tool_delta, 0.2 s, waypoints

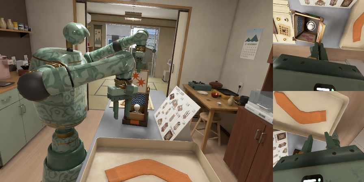R -39 285 573, 0 100 0, -85 0 -53, 40. L 28 173 996, -1 100 0, -12 0 -99, 5. Base. Camera 1405, 2 30 95, 100 -7 0

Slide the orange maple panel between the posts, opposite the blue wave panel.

R500500500 L500499507500500500495 B500500500
